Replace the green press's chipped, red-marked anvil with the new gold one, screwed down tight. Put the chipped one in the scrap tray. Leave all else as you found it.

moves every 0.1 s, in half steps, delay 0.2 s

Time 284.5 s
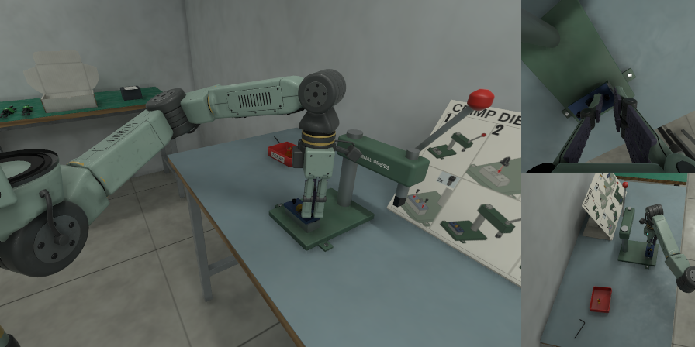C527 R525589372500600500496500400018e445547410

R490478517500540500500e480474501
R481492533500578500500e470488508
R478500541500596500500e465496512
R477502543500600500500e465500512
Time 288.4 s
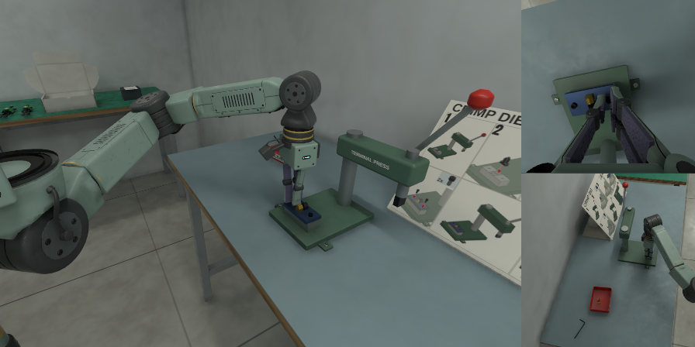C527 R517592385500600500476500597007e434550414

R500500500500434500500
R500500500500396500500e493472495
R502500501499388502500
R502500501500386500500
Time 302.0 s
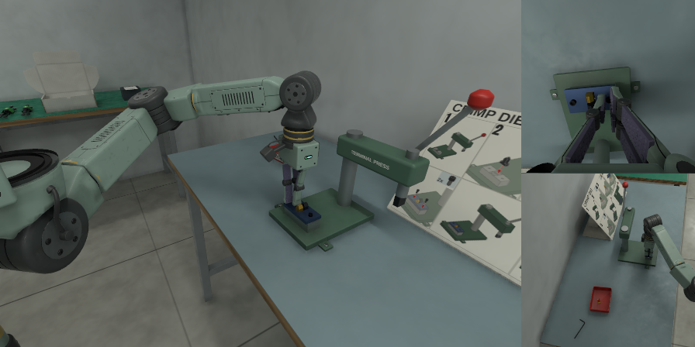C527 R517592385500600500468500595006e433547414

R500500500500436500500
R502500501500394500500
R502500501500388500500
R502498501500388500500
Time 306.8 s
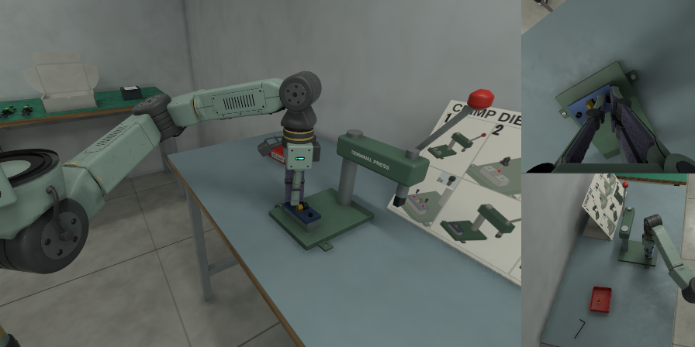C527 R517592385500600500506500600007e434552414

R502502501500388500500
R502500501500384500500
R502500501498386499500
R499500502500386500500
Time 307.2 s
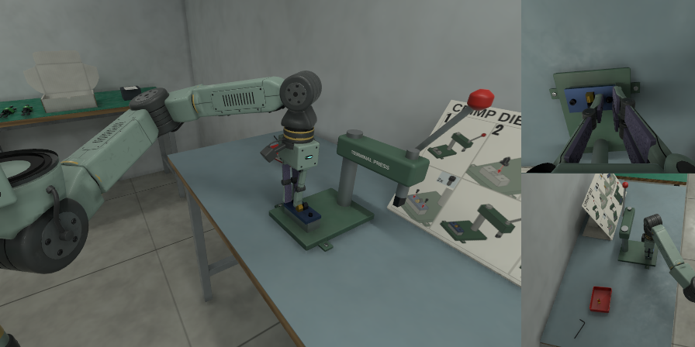C527 R517592385500600501447500585014e433547413

R499500502500388500492
R500500500500390500500
R500500500498402499500
R502500501500480500500
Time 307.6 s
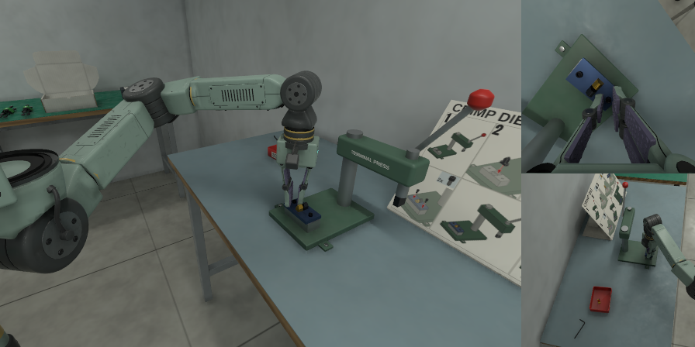C527 R517592385500600500402500517014e432541412

R500500500500562500500
R501498498500604500500e504524508
R501498498500614500497
R500498497500616500500
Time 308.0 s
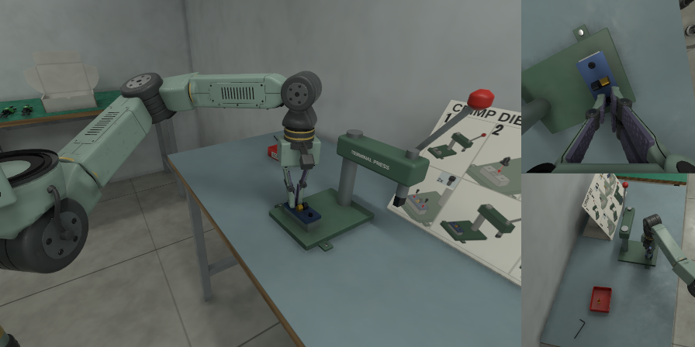C527 R517592385500600500400500499007e432540412

R498498499498612499500
R498498499500614500500
R498498499500614500500
R498498499500612500500
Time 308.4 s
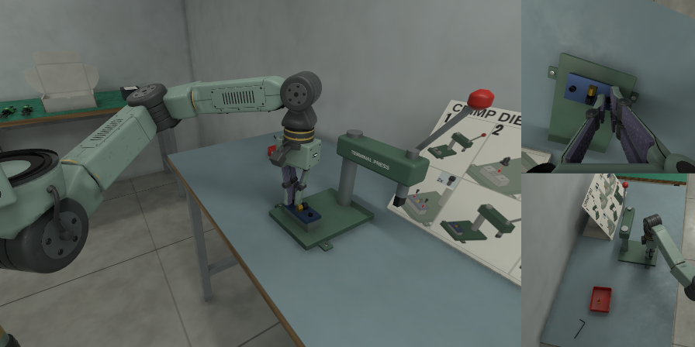C527 R517592385500600500432500574007e433546413

R498498499500598500507
R500498500500518500500
R500498500500436500500
R500500500500396500500
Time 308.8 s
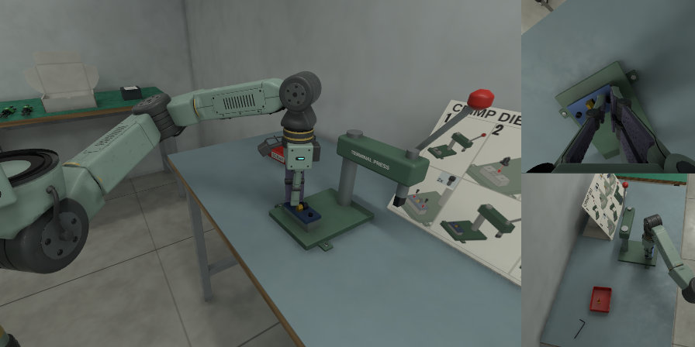C527 R517592385500600500506500600007e434551414

R502502501498390499500
R502500501500386500500
R502500501500384500500
R500500500500384500500
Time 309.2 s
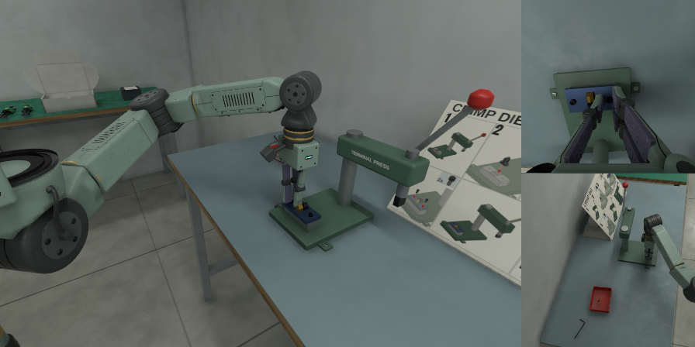C527 R517592385500600500447500585014e433548414

R499500502498388499493
R499498502500388500500e490464490
R499500502500396500500
R500500500500434500500
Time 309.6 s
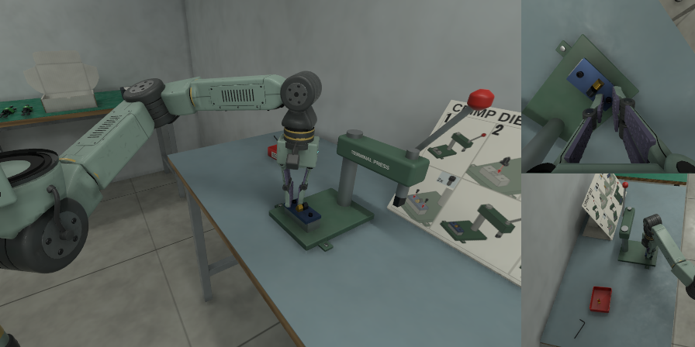C527 R517592385500600500401500516013e432542412

hold
hold
R500500500500500500497
hold
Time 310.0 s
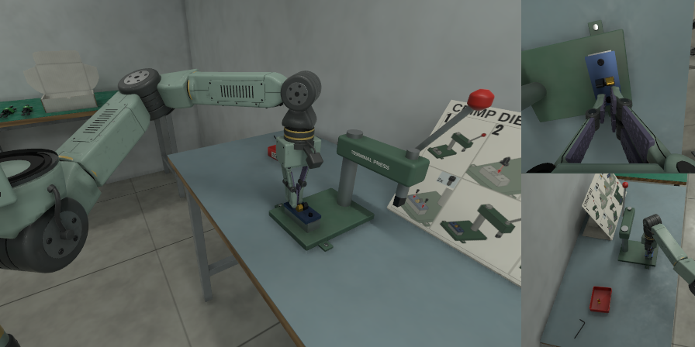C527 R517592385500600500406500467007e431537411

hold
R500500500500548500500
R501500498500594500500
R500500497500612500500
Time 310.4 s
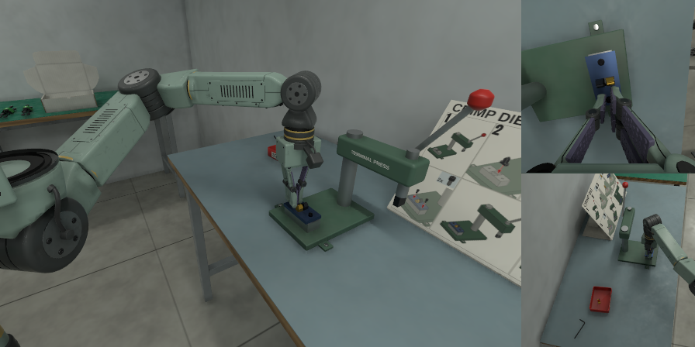C527 R517592385500600500406500466006e431537411

R500500497500612500500
R498500499500614500500
R498500499500614500500
R498500499500614500500
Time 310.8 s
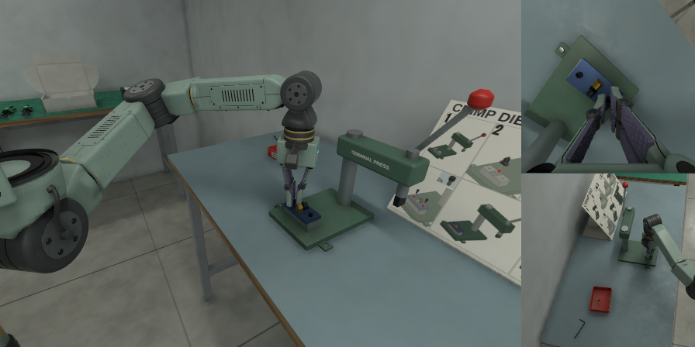C527 R517592385500600500408500540006e432543413

R498500499499612502500
R498500499499610502500
R500500500500596500508
R500500500500522500500
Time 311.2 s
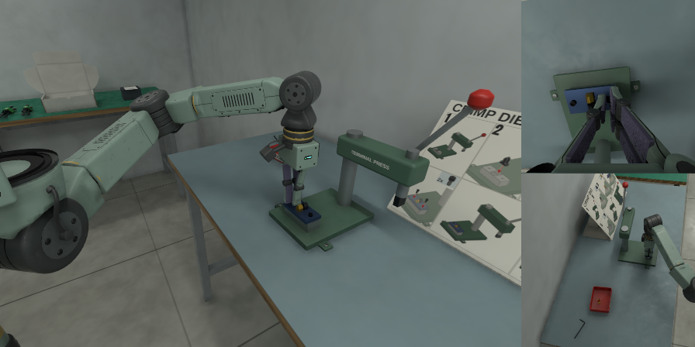C527 R517592385500600500469500595005e434549414

R500500500500436500500
R502502501500394500500
R502500501500386500500
R502500501500388500500
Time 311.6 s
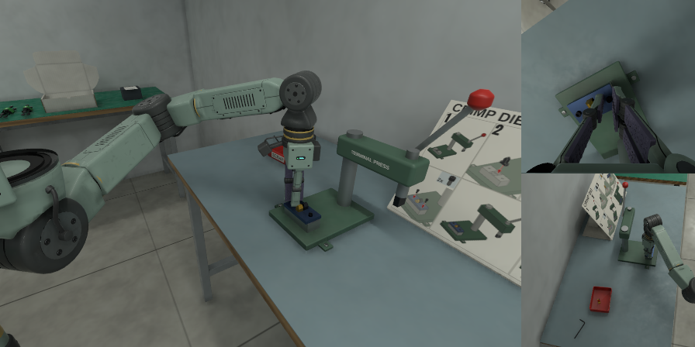C527 R517592385500600500486500599014e434551414

R500500500500386500500
R499500502500388500500e489466492
R499500502498388499492
R500498503500386500500
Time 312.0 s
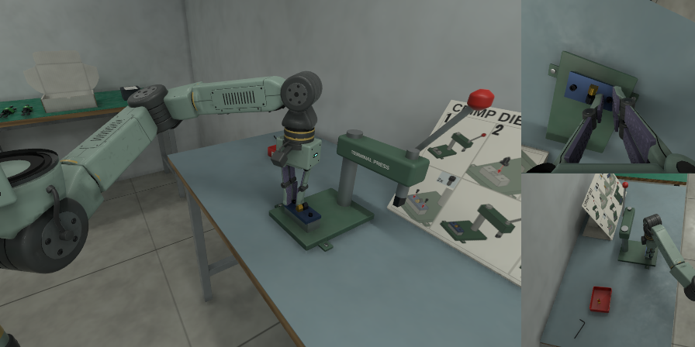C527 R517592385500600500416500555014e433545413

R500498500500404500500
R500500500500480500500
R500500500500564500500
R501500498500606500500
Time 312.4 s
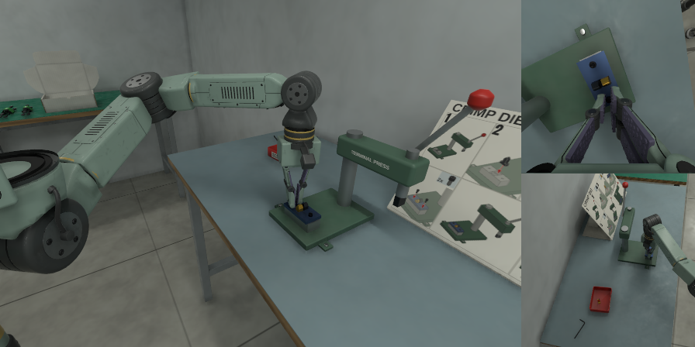C527 R517592385500600500402500479007e431538411

R501500498500612500500
R500500497500614500500
R498500499500614500500
R498500499498612499500
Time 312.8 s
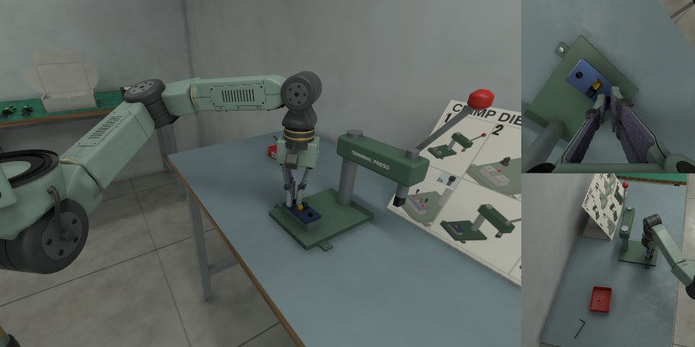C527 R517592385500600500408500540007e432543412

R498500499498614499500
R498500499500612500500
R498498499500598500507
R500498500500522500500e498490499
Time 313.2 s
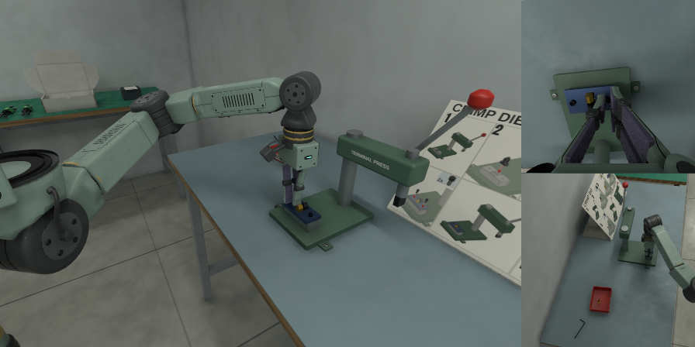C527 R517592385500600500468500595007e433550414

R501498498500438500500e490448490
R502500501500394500500
R500500503500386500500
R500500503500388500500
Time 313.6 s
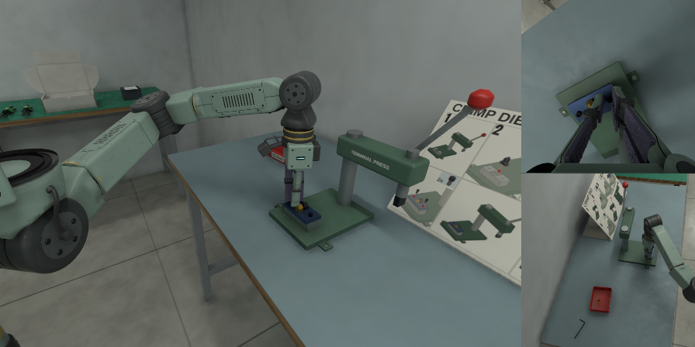C527 R517592385500600500486500599014e433547414

R502500501500386500500e493480495
R500500500498386499500
R499500502498386499492
R499500502500386500500e496484495
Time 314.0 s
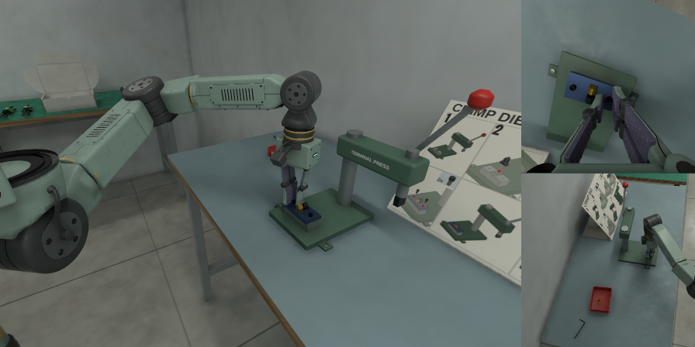C527 R517592385500600500417500555014e432541412

R500500500500398500500e500500500
R500500500500434500500
R498500499500474500500
hold
